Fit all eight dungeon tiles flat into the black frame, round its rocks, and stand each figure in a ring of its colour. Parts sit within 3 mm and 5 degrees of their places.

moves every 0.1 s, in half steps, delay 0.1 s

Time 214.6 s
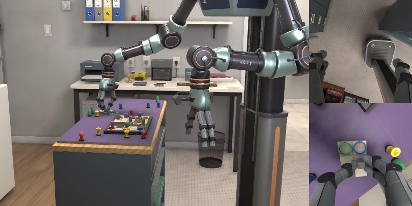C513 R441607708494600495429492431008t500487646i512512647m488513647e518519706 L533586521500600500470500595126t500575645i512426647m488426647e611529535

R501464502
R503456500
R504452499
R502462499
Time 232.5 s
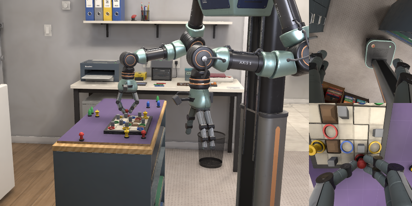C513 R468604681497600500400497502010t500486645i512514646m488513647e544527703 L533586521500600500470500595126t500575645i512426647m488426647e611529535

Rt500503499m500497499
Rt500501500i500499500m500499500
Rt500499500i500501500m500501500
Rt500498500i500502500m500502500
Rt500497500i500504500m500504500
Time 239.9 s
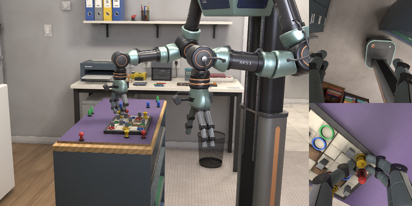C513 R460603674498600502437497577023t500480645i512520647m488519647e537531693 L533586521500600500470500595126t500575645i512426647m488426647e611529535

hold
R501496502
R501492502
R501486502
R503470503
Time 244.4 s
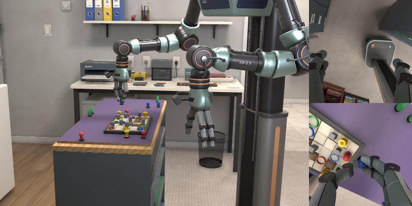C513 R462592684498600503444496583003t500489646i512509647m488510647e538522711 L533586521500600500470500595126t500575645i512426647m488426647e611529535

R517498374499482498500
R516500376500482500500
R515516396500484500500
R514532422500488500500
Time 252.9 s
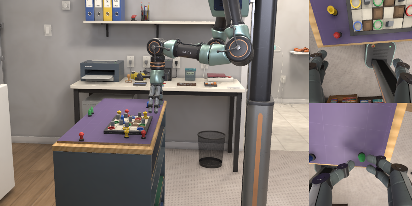C513 R504602780500600504493496600020t500481645i512518647m488518647e581534759 L503586625500600500521500598126t500575645i512426647m488426647e578529599

R503522500t500505500i500495500m500494500
R502510499t500505500i500495500m500494500
R503504500t500505500i500495500m500494500
Rt500505500i500495500m500494500
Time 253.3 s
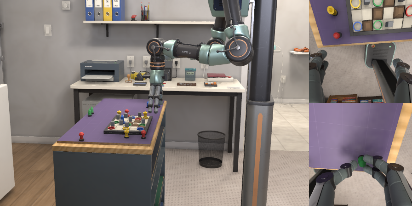C513 R504607780500600503493497600008t500487645i512513647m488512647e580534759 L503586626500600500521500598126t500575645i512426647m488426647e578529599

R503498500t500499500i500497500m500494500
R503492500t500503499i500498499m500497499
R503486500t500505498i500497498m500497498
R503476500m500499498
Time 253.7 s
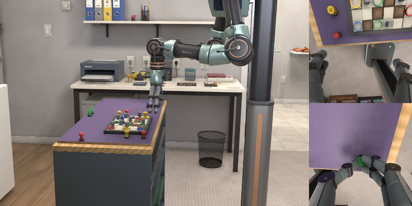C513 R504607780500600503493497600005t500487646i512510647m488508648e580534759 L503586626500600500521500598126t500575645i512426647m488426647e578529599

R502464499i500497499m500497499
R502442499m500497499
R500426500i500496499
R501434502
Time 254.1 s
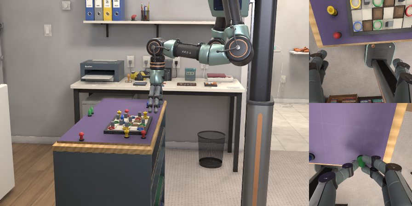C513 R504600780500600504493496600004t500489646i512511647m488509647e582534759 L503586626500600500521500598126t500575645i512426647m488426647e578529599

R501454502t500505498m500496498
R503476500
hold
hold
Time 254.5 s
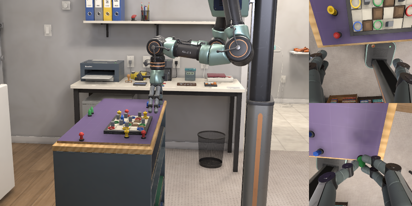C513 R504589780500600504493496600003t500489646i512511647m488508647e582534761 L503586626500600500521500598126t500575645i512426647m488426647e578529599

Ri500495498
hold
B500501506
B499502518
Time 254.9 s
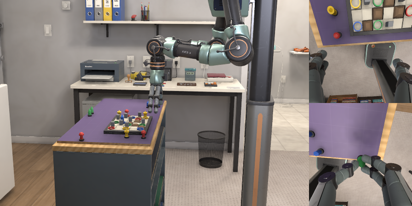C513 R504589780500600504493496600003t500489646i512510647m488508647e582534761 L503586626500600500521500598126t500575645i512426647m488426647e578529599

B498504532
B497505544
B496506556
B496507565
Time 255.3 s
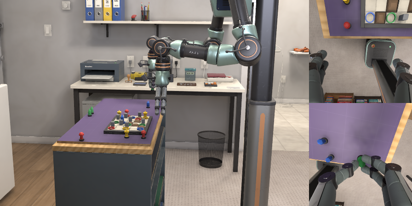C513 R496590769499600503483497599003t500489646i512510647m488508647e576534759 L509586616500600500511500599126t500575645i512426647m488426647e585529597

B495509573
B495509576
B494509580
B495509582
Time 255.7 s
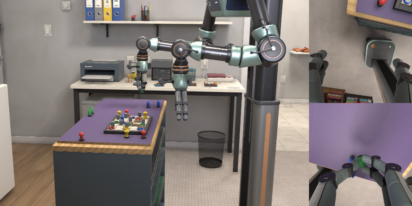C513 R482589743499600503463496593003t500489646i512510647m488508647e563534751 L526586596500600500491500600126t500575645i512426647m488426647e603529593

B495509580
B495508575
B495508568
B496507559
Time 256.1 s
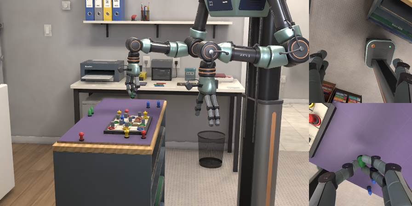C513 R472589713498600503444496582003t500489646i512510647m488508647e550534738 L549586579500600500469500595126t500575645i512426647m488426647e625529594

B497505546
B498504536
R500500503 B499502522
hold
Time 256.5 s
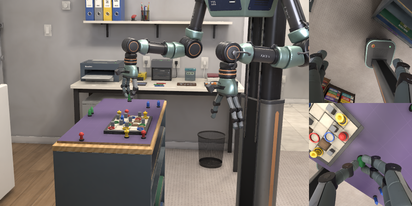C513 R471589696498600503434496575003t500489646i512510647m488508647e544534729 L563586572500600500457500590126t500575645i512426647m488426647e638529597

hold
hold
hold
hold
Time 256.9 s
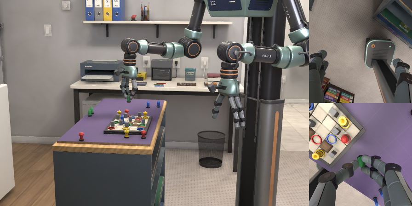C513 R470590695498600503433497574003t500489646i512510647m488508647e543534728 L563586572500600500456500590126t500575645i512426647m488426647e639529597

hold
hold
hold
R502498499
R497492484500504500500
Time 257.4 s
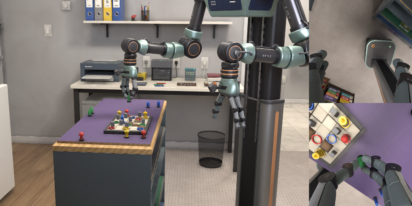C513 R470589695498600503433496574003t500489646i512510647m488508647e543534728 L564586572500600500456500590126t500575645i512426647m488426647e639529597

R491488463500508500500
R482488428500514500500
R475494399500520500500
R471498382500524500500
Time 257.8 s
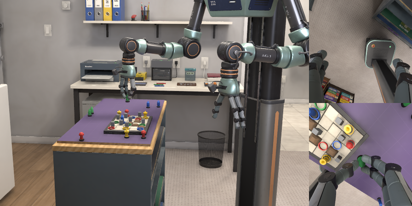C513 R468588687498600503437497578003t500489646i512510647m488508647e541534720 L564586573500600500456500590126t500575645i512426647m488426647e639529597

R470498378500526500500
R472498383498524501500
R474502395498522501500
R481526424498516501500
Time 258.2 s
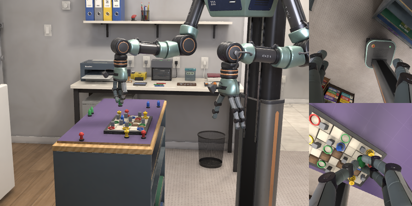C513 R462588663499600503452497587003t500489646i512510647m488508647e533529698 L564586572500600500456500590126t500575645i512426647m488426647e639529597

R489550454498510501500
R497560481
R500548497
R501526504
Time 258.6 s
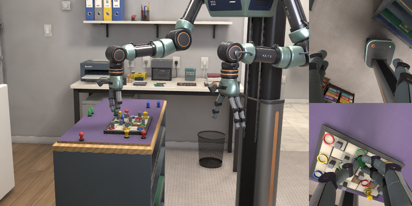C513 R459597651499600503459497591003t500489646i512510647m488508647e526524690 L564586572500600500456500590126t500575645i512426647m488426647e639529597

R501510504
Rt500506498m500498500
hold
hold
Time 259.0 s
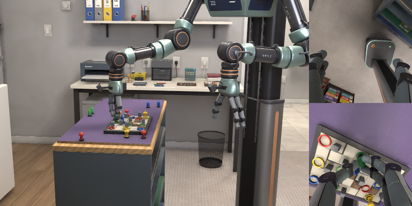C513 R459600651499600503459497591003t500489646i512510647m488508647e526523690 L564586572500600500456500590126t500575645i512426647m488426647e639529597

R501502502m500496499
R501504502
R500506503
R500508503
